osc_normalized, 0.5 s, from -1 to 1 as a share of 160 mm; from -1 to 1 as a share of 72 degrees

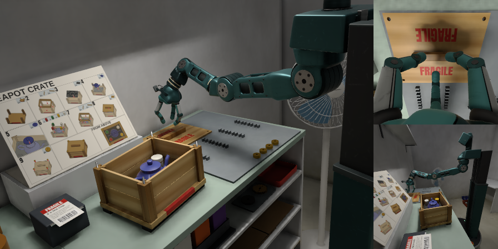R 728 128 97, 17 4 -99, -26 -96 -9, 44, tips 0 -31 153, 26 15 153, -26 15 153. Base. Camera -505 752 619, 81 -46 -37, -53 -84 -11

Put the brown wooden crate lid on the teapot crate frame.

[0.000, 0.000, -0.156, 0.000, 0.000, 0.000, 0.40, 0.000, 0.000, 0.000, 0.000, 0.000, 0.000, 0.000, 0.000, 0.000, 0.000, 0.000, 0.000]
